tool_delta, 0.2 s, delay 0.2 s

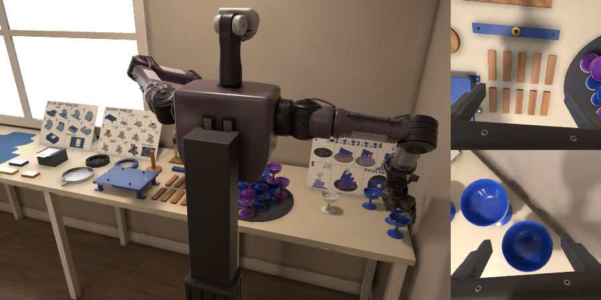R 689 782 1113, 35 91 21, 51 1 -86, 96. L -166 611 1559, 0 100 0, 94 0 -33, 110. Base. Camera 877, 0 41 91, 100 1 0

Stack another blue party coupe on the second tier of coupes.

R493501520499500500470 L500500500500500500500 B500500500
